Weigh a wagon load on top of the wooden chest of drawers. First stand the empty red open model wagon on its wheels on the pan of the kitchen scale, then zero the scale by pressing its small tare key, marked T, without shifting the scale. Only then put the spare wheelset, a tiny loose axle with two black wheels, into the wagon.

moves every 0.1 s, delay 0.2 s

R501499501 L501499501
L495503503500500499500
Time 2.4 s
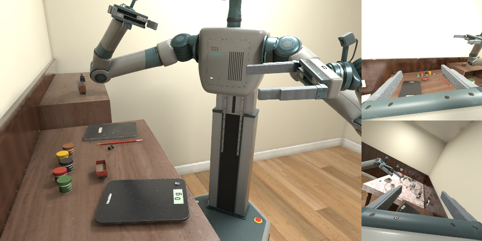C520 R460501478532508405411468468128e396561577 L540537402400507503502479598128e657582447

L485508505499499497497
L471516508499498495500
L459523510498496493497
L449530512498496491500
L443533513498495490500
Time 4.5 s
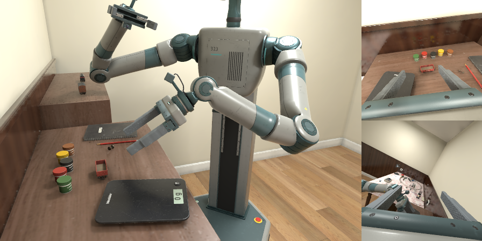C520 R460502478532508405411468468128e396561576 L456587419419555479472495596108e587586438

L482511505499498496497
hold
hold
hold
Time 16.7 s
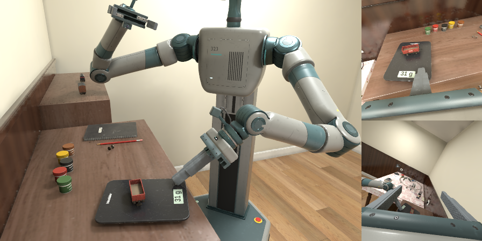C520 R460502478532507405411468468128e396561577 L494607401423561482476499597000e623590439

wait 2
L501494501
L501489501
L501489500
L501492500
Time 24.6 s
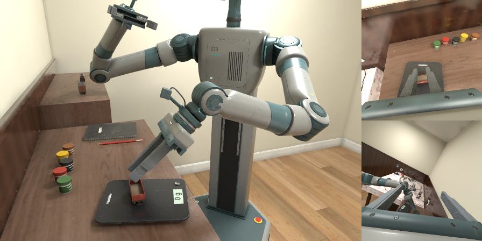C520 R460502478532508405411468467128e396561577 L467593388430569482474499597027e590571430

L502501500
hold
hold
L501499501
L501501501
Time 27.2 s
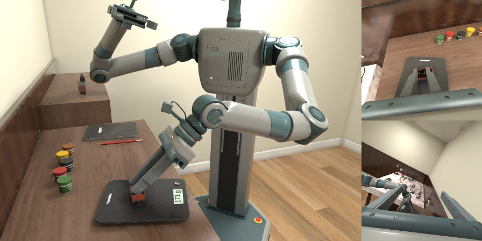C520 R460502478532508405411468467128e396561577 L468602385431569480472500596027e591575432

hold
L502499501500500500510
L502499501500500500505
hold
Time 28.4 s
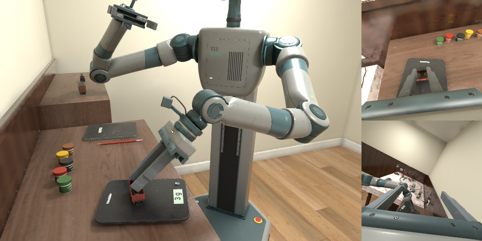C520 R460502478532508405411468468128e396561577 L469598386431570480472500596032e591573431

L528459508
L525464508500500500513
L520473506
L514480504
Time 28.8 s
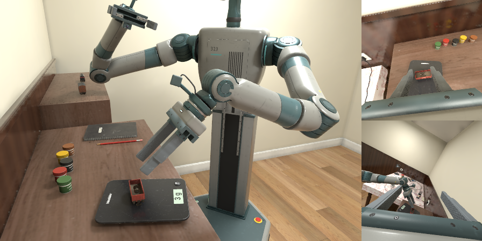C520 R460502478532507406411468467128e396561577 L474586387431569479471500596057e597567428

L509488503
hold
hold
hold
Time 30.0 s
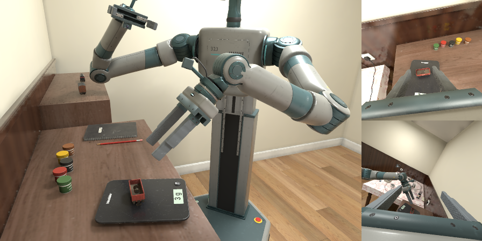C520 R460502478532508405411468467128e396561577 L480577389431569479471500596070e601564426

done
